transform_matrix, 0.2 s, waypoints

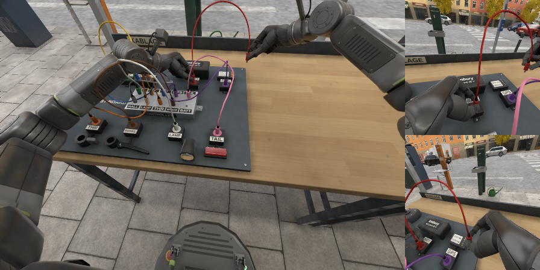R 708 -81 129, -6 66 -74, 100 8 0, 1, tips 14 35 124, 16 58 126, 7 44 66, -10 42 58, -21 41 53. L 656 125 62, 6 -66 -75, -100 -4 -4, 0, tips 15 -37 124, 17 -59 126, 6 -45 63, -10 -43 56, -22 -42 51. Base. Camera 150 10 418, 56 9 -82, 12 -99 -2
right matrix: -0.062 0.996 -0.058 0.708 0.742 0.085 0.665 -0.081 0.667 -0.002 -0.745 0.129; gripper: 0.001; thumb: 0.014 0.035 0.124; index: 0.016 0.058 0.126; middle: 0.007 0.044 0.066; ring: -0.010 0.042 0.058; little: -0.021 0.041 0.053
left matrix: 0.002 -0.998 0.055 0.656 -0.752 -0.038 -0.658 0.125 0.659 -0.040 -0.751 0.062; gripper: 0.000; thumb: 0.015 -0.037 0.124; index: 0.017 -0.059 0.126; middle: 0.006 -0.045 0.063; ring: -0.010 -0.043 0.056; little: -0.022 -0.042 0.051
base: 0.000 0.000 0.000

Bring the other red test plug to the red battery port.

right gripper: 0.000; thumb: 0.016 0.042 0.122; index: 0.017 0.051 0.124
left matrix: 0.005 -0.997 0.078 0.655 -0.759 -0.055 -0.649 0.126 0.651 -0.056 -0.757 0.059; thumb: 0.016 -0.057 0.116; index: 0.019 -0.038 0.118; ring: -0.010 -0.043 0.057; little: -0.021 -0.042 0.051
